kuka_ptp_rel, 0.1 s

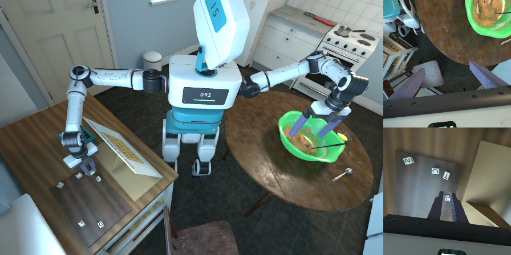R joints 92 96 -110 102 -94 71 140, 325 -535 83, 1 1 -100, -73 68 0, 22. L joints 4 121 19 101 125 -103 20, 337 424 430, 0 0 -100, 0 100 0, 128. Torso joints 379. Base. Camera 805 -179 1003, -64 14 -75, 7 99 12

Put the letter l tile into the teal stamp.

R: PTP_REL {A1 2.29, A2 2.97, A3 -1.64, A4 -1.51, A5 -0.07, A6 0.59, A7 -4.35}
R: GRIP(9.7)
